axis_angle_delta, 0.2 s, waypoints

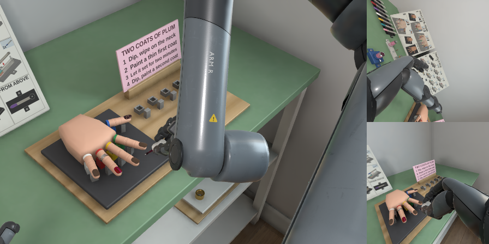R 393 -193 126, 62 14 -77, 28 -96 6, 8, tips 17 34 123, 24 58 125, 6 59 125, -14 43 56. L 441 168 267, 48 -86 15, -86 -43 28, 96, tips 17 13 122, 29 -106 123, 6 -107 125, -18 -107 121. Base. Camera 133 280 702, 31 -65 -69, -87 -49 8

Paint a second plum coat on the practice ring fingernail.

right position: 0.3 -3.0 0.4; rotation: -0.44 0.73 0.52 8.0; gripper: 0.0; thumb: 0.2 1.7 -0.6; index: -0.1 -1.0 -0.4; middle: 0.0 -0.8 -0.4; ring: 0.0 0.0 0.0
left position: 0.0 0.0 0.0
base: 0.0 0.0 0.0
